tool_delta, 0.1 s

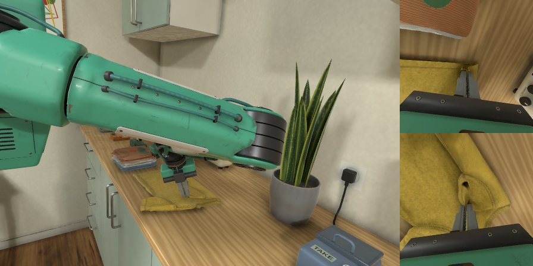R -19 411 754, 27 94 21, 96 -29 7, 4. L -101 407 977, 27 94 20, 73 -34 59, 3. Camera 436, 2 25 97, 100 -8 0

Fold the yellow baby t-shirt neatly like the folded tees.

R500501499500500500502 L500501500500500500497
